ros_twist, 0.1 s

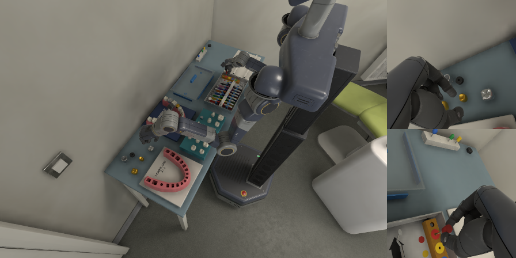R 371 -308 61, 2 -6 -100, 71 -70 6, 1, tips 15 36 124, 16 59 125, 7 44 65, -10 42 58, -22 41 52. L 475 416 174, 0 0 -100, -97 -26 0, 8, tips 15 -31 124, 15 -63 125, 6 -44 75, -10 -40 66, -21 -39 60. Base. Camera 72 751 1025, 25 -48 -84, -88 -47 0

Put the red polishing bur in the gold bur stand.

right_twist: {linear: {x: 0.000, y: 0.000, z: 0.000}, angular: {x: 0.00, y: 0.00, z: 0.00}}
right_gripper: {position: 0.000}
right_thumb: {thumb_x: 0.000, thumb_y: 0.000, thumb_z: 0.000}
right_index: {index_x: 0.000, index_y: 0.000, index_z: 0.000}
right_middle: {middle_x: 0.000, middle_y: 0.000, middle_z: 0.000}
right_ring: {ring_x: 0.000, ring_y: 0.000, ring_z: 0.000}
right_little: {little_x: 0.000, little_y: 0.000, little_z: 0.000}
left_twist: {linear: {x: 0.000, y: 0.000, z: 0.000}, angular: {x: 0.00, y: 0.00, z: 0.00}}
left_gripper: {position: 0.008}
left_thumb: {thumb_x: 0.000, thumb_y: 0.000, thumb_z: 0.000}
left_index: {index_x: 0.000, index_y: 0.000, index_z: 0.000}
left_middle: {middle_x: 0.000, middle_y: 0.000, middle_z: 0.000}
left_ring: {ring_x: 0.000, ring_y: 0.000, ring_z: 0.000}
left_little: {little_x: 0.000, little_y: 0.000, little_z: 0.000}
cmd_vel: {linear: {x: 0.000, y: 0.000}, angular: {z: 0.00}}
